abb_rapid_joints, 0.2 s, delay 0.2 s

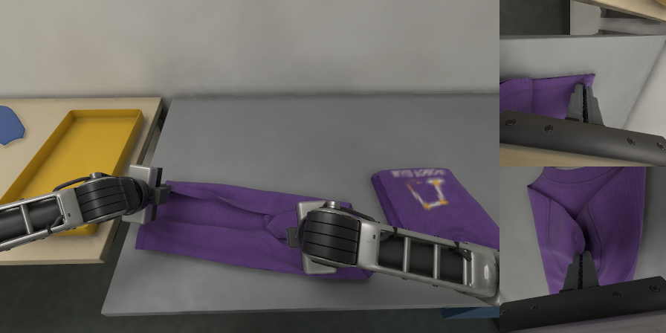R joints 34 35 -73 130 17 -102 164, 339 -116 834, 43 -9 -90, -90 -5 -43, 3. L joints 39 57 -72 117 19 -56 153, 459 204 828, 64 -12 -76, 75 -14 65, 4. Torso joints 432. Base. Head 0 49. Camera 118 0 1302, 66 0 -75, 0 -100 0
T_ROB_R: MoveAbsJ [33.7,35.3,-72.8,129.6,16.8,-102.1,164.4], vmax, fine, tool0;
T_ROB_R: g_MoveTo 3.2;
T_ROB_L: MoveAbsJ [39.0,56.9,-71.6,117.2,18.7,-56.1,152.9], vmax, fine, tool0;
T_ROB_L: g_MoveTo 3.7;
Set_torso [431.6];
Set_base [0.0,0.0,0.0];
Set_head [0.0,48.7];

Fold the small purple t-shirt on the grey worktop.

T_ROB_R: MoveAbsJ [32.0,35.2,-71.4,130.9,16.0,-102.8,163.3], vmax, fine, tool0;
T_ROB_R: g_MoveTo 33.4;
T_ROB_L: MoveAbsJ [39.4,57.9,-71.6,118.6,20.1,-56.5,152.2], vmax, fine, tool0;
T_ROB_L: g_MoveTo 33.2;
Set_base [-0.2,0.0,0.0];
Set_head [-0.1,48.6];
